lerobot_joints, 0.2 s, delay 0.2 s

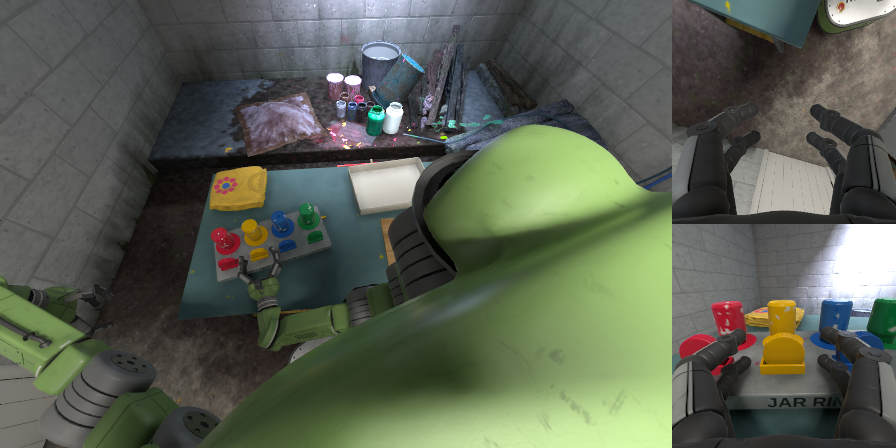R joints -62 -8 21 53 -65 -96 -127, 469 5 71, 95 -30 -1, -30 -95 0, 83, tips 19 -50 147, 18 50 147, -18 49 147, -18 -49 146. L joints 26 7 63 35 50 -133 9, 531 412 157, 1 -2 -100, -97 24 -1, 57, tips 19 36 147, 18 -37 147, -18 -37 147, -18 36 147. Torso joints 787. Base. Head -37 60. Camera 87 -38 797, 39 -30 -87, -60 -80 0
{"right_j1.pos": -62.0, "right_j2.pos": -7.9, "right_j3.pos": 20.9, "right_j4.pos": 52.9, "right_j5.pos": -64.8, "right_j6.pos": -96.3, "right_j7.pos": -126.5, "right_grip.pos": 66, "right_thumb_x.pos": 18.6, "right_thumb_y.pos": -49.9, "right_thumb_z.pos": 146.6, "right_index_x.pos": 18.4, "right_index_y.pos": 49.6, "right_index_z.pos": 146.7, "right_middle_x.pos": -18.4, "right_middle_y.pos": 49.3, "right_middle_z.pos": 146.7, "right_ring_x.pos": -18.4, "right_ring_y.pos": -49.5, "right_ring_z.pos": 146.3, "left_j1.pos": 25.9, "left_j2.pos": 7.3, "left_j3.pos": 63.1, "left_j4.pos": 34.9, "left_j5.pos": 49.9, "left_j6.pos": -132.8, "left_j7.pos": 9.2, "left_grip.pos": 45, "left_thumb_x.pos": 18.7, "left_thumb_y.pos": 36.5, "left_thumb_z.pos": 146.6, "left_index_x.pos": 18.4, "left_index_y.pos": -36.5, "left_index_z.pos": 146.7, "left_middle_x.pos": -18.4, "left_middle_y.pos": -36.6, "left_middle_z.pos": 146.7, "left_ring_x.pos": -18.4, "left_ring_y.pos": 36.2, "left_ring_z.pos": 146.5, "t1.pos": 787.5, "forward.pos": 0.0, "left.pos": 0.0, "turn_left.pos": 0.0, "pan.pos": -37.0, "tilt.pos": 60.5}

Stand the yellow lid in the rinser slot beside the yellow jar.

{"right_j1.pos": -64.5, "right_j2.pos": -27.5, "right_j3.pos": 30.3, "right_j4.pos": 72.0, "right_j5.pos": -61.5, "right_j6.pos": -98.9, "right_j7.pos": -134.5, "right_grip.pos": 67, "right_thumb_x.pos": 18.5, "right_thumb_y.pos": -50.1, "right_thumb_z.pos": 146.6, "right_index_x.pos": 18.4, "right_index_y.pos": 49.4, "right_index_z.pos": 146.5, "right_middle_x.pos": -18.4, "right_middle_y.pos": 49.7, "right_middle_z.pos": 146.7, "right_ring_x.pos": -18.4, "right_ring_y.pos": -49.9, "right_ring_z.pos": 146.3, "left_j1.pos": 25.9, "left_j2.pos": 7.4, "left_j3.pos": 63.0, "left_j4.pos": 34.9, "left_j5.pos": 49.9, "left_j6.pos": -132.7, "left_j7.pos": 9.1, "left_grip.pos": 45, "left_thumb_x.pos": 18.7, "left_thumb_y.pos": 37.2, "left_thumb_z.pos": 146.6, "left_index_x.pos": 18.4, "left_index_y.pos": -37.0, "left_index_z.pos": 146.8, "left_middle_x.pos": -18.4, "left_middle_y.pos": -36.2, "left_middle_z.pos": 146.7, "left_ring_x.pos": -18.4, "left_ring_y.pos": 37.3, "left_ring_z.pos": 146.5, "t1.pos": 787.5, "forward.pos": -0.1, "left.pos": 0.0, "turn_left.pos": 0.0, "pan.pos": -37.0, "tilt.pos": 60.5}
